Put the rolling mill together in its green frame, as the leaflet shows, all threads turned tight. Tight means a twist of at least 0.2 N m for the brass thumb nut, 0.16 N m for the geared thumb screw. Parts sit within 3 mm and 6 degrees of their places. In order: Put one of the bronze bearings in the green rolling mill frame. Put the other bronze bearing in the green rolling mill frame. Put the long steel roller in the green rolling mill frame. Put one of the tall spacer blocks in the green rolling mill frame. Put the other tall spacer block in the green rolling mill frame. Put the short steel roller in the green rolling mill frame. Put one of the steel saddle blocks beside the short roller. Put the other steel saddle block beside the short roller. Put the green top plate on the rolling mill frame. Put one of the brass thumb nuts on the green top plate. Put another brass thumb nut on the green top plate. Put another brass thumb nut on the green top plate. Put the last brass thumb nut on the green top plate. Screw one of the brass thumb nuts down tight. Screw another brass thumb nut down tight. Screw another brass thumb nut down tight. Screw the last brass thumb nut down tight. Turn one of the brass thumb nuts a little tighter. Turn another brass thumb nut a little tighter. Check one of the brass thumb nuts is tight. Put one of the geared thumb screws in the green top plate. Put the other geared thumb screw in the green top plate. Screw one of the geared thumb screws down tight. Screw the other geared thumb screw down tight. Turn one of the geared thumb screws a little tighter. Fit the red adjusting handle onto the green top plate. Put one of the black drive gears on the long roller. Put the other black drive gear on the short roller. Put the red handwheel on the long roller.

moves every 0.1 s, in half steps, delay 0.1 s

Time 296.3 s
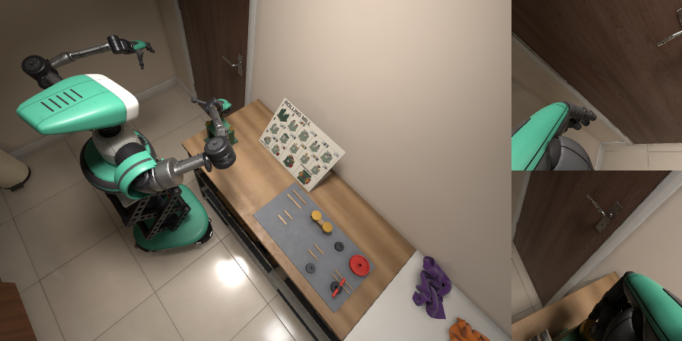C563 R473760466503600506534493594000t521544581i516552626m506543575r490540566l478539560e483689361 L368733534507598520467521408096t515512623i521394624m504394625r487393622l472396602e280700461

R503500462i500497499
R481500468i501492498
R468500483i501496499
R465498492i501496499
R469494493i501497499
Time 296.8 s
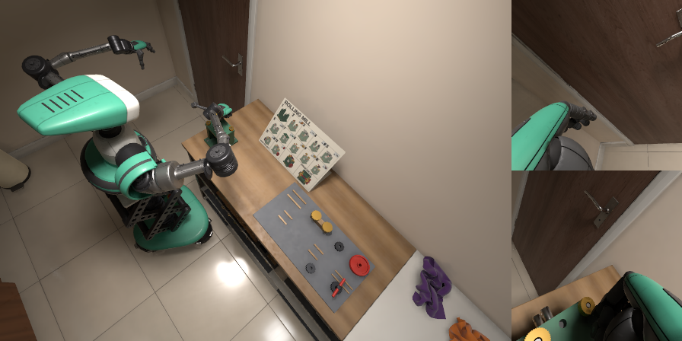C563 R474760458503600507535493594000t521544581i517550625m506543575r490540566l478539560e484689353 L368733533507598520467521408096t515512623i521394624m504394625r487393622l472396602e281700461

R477494496i500498499
R490496498i500499500
Ri500501500
hold
hold
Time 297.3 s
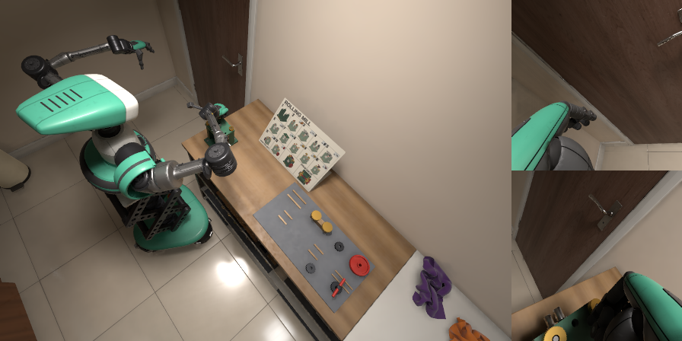C563 R469759457503600507534493594000t521544581i518547624m506543575r490540566l478539560e484688353 L367733533507598520467521408096t515512623i521394624m504394625r487393622l472396602e280700461

hold
R499474501
R499452501
R500462500
hold
